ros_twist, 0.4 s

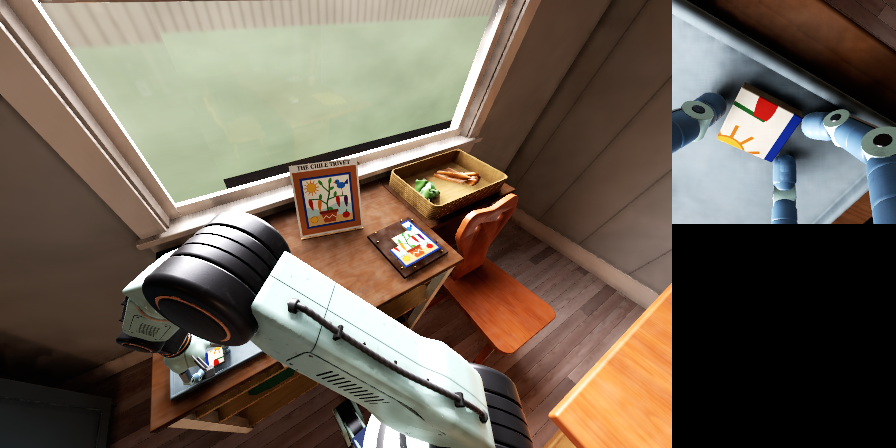R 350 409 23, 0 0 -100, 1 100 0, 50, tips 0 -53 147, 20 12 147, -20 12 147. Base. Camera 45 172 717, 61 -33 -72, -48 -88 0

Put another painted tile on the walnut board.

twist: {linear: {x: 0.001, y: 0.000, z: -0.002}, angular: {x: 0.00, y: 0.00, z: 0.00}}
gripper: {position: 0.045}
thumb: {thumb_x: 0.000, thumb_y: 0.017, thumb_z: -0.003}
index: {index_x: -0.006, index_y: -0.002, index_z: 0.000}
middle: {middle_x: 0.005, middle_y: -0.002, middle_z: 0.000}
cmd_vel: {linear: {x: 0.000, y: 0.000}, angular: {z: 0.000}}
